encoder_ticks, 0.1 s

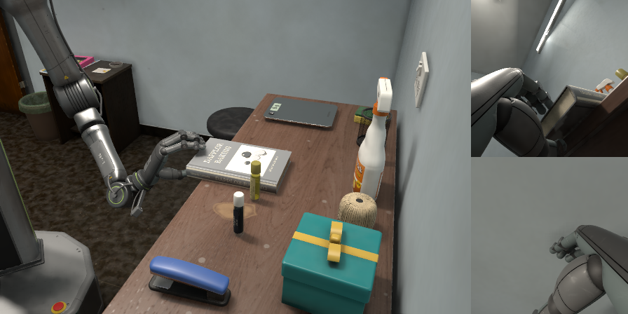R joints 12 6 121 -15 -51 102, 703 -277 309, 88 45 -14, 46 -89 3, 114, tips 18 -13 147, 25 124 148, 5 125 149, -15 125 145, -33 123 122. L joints -10 14 63 -118 -93 134, 351 626 16, 29 96 1, 0 1 -100, 54, tips 18 -20 148, 25 -91 149, 5 -92 149, -14 -92 145, -33 -94 130. Torso joints 812. Camera 1205 331 574, -77 36 -53, 43 90 0
2186,2120,3427,1873,1473,3205,114,18,-13,147,25,124,148,5,125,149,-15,125,145,-33,123,122,1938,2205,2763,704,992,3570,54,18,-20,148,25,-91,149,5,-92,149,-14,-92,145,-33,-94,130,812

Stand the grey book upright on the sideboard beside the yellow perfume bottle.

2186,2120,3427,1873,1473,3205,114,18,-13,147,25,124,148,5,125,149,-15,125,145,-33,123,122,1948,2219,2747,719,995,3576,51,18,-24,148,25,-88,149,5,-91,149,-14,-90,145,-33,-93,130,812
